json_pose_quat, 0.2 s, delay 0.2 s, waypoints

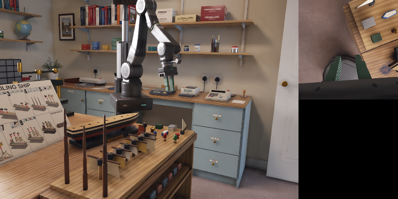R 483 118 216, 16 10 -98, 47 -88 -1, 30. Base. Camera 1761 -411 403, -94 30 -18, 30 95 3
{"arm": {"position": [0.483, 0.118, 0.216], "rotation": [0.027, -0.966, -0.240, -0.092], "gripper": 0.030}, "base": [0.000, 0.000, 0.000]}

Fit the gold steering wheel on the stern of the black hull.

{"arm": {"position": [0.546, 0.040, 0.202], "rotation": [0.036, -0.945, -0.303, -0.117]}}
